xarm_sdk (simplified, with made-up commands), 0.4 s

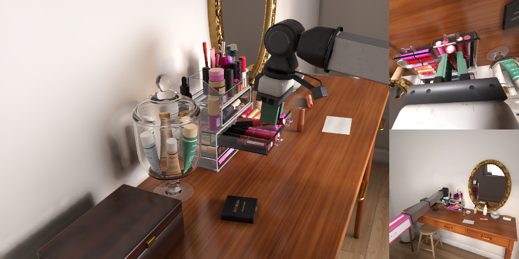R 693 702 906, 11 10 -99, -69 72 0, 15. Camera -70 1080 1258, 88 -23 -41, -27 -96 -5
arm.set_servo_cartesian([692.6, 701.6, 906.1, -180.0, 8.4, -136.2])
arm.set_gripper_position(137)

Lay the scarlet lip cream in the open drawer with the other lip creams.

arm.set_servo_cartesian([711.4, 718.5, 885.4, -180.1, 10.0, -136.0])
arm.set_gripper_position(102)
